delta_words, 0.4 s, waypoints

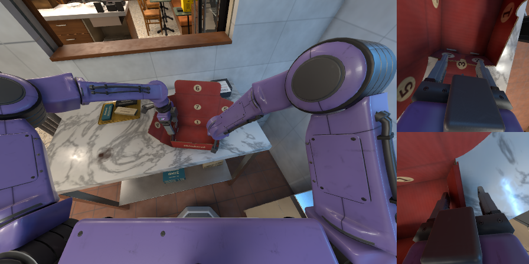R 105 580 400, 13 86 49, 99 -10 -10, 68. L -127 527 406, 14 99 -2, -11 0 -99, 69. Base. Head 0 55. Camera 612, 0 82 57, 100 0 0

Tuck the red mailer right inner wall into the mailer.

R down 8 away 3 tipaway 2 tipright 1 close 1 L right 1 down 7 near 1 tipnear 1 open 1 B500500500 E498499
